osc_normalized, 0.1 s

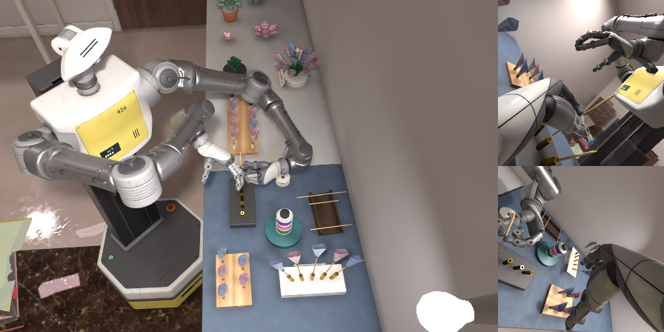R 442 151 279, 27 -36 -89, 86 51 5, 104, tips 9 -10 133, 25 112 135, 7 113 135, -11 113 131. L 383 296 156, -89 -45 -9, -43 89 -17, 0, tips 18 -43 122, 19 -59 124, 7 -47 75, -11 -44 66. Base. Camera 1070 -346 1397, -43 43 -79, 73 68 -3

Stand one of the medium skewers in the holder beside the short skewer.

[0.000, 0.000, 0.000, 0.000, 0.000, 0.000, -1.00, 0.000, 0.000, 0.000, 0.000, 0.000, 0.000, 0.000, 0.000, 0.000, 0.000, 0.000, 0.000, -0.007, -0.001, 0.001, 0.000, 0.000, 0.000, 1.00, 0.000, 0.000, 0.000, 0.000, 0.000, 0.000, 0.000, 0.000, 0.000, 0.000, 0.000, 0.000, 0.000, 0.000, 0.000]
